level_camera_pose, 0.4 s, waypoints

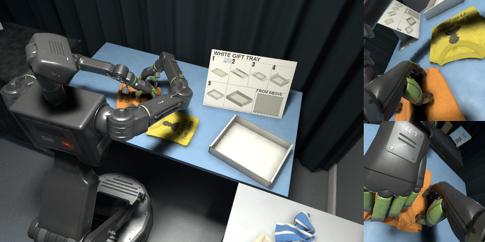R -169 1058 1112, 0 100 0, -97 0 25, 52, tips 15 13 124, 21 80 125, 4 80 125, -13 81 121, -27 83 109. L -176 1059 998, 0 100 1, -99 0 -13, 51, tips 15 -14 124, 21 -80 125, 4 -81 125, -13 -81 122, -28 -83 109. Base. Camera 1892, 1 78 63, 100 -1 0
R458765528500600500403500525052t500500500i500500500m500500500r500500500l500500500 L456765500500600501401500487051t500500500i500500500m500500500r500500500l500500500 B500500500

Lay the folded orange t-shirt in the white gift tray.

R458766528500600500403500525052 L456766499500600501401500487052t501501500
